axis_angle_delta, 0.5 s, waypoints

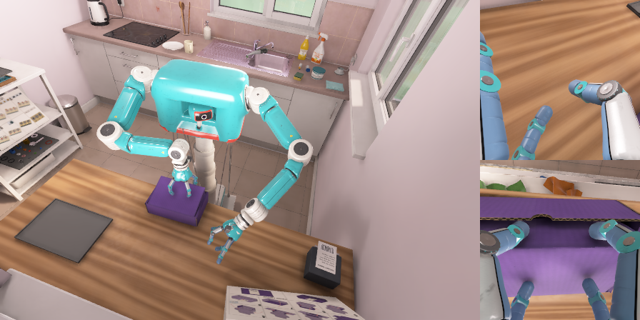R 390 17 966, 15 7 -99, 73 67 16, 83, tips 0 -49 123, 47 0 123, 0 47 123, -54 0 123. L 613 211 957, 54 -63 -57, -8 -70 71, 29, tips 0 22 123, 90 0 114, 0 -21 123, -92 0 112. Base. Camera 991 290 1840, -69 -5 -72, -16 98 10

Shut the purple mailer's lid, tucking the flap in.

right position: -0.6 -0.5 -1.1; rotation: -0.29 0.95 -0.08 8.0; gripper: 10.2; thumb: 0.0 -1.0 0.0; index: 0.9 0.0 0.0; middle: 0.0 1.0 0.0; ring: -1.5 0.0 0.0
left position: -3.8 11.3 0.5; rotation: 0.78 -0.55 -0.30 32.6; gripper: 3.0; thumb: 0.0 0.0 0.0; index: 0.4 0.0 -0.4; middle: 0.0 0.0 0.0; ring: -0.4 0.0 -0.4
base: 0.0 0.0 0.0
